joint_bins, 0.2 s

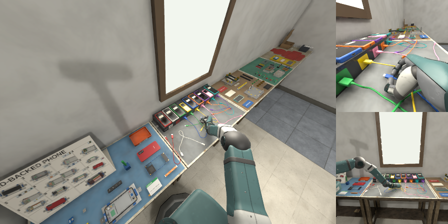R joints -41 77 70 -23 59, 610 521 -4, 4 72 -70, 100 -5 1, 1, tips 19 35 104, 19 59 106, 6 43 73. Torso joints 698. Base. Head 52 50. Camera -14 232 826, 40 51 -77, 79 -62 0

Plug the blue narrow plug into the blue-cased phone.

128 128 128 128 128 0 127 123 132 126 132 132 128 128 128 128 128 128 128 128 128
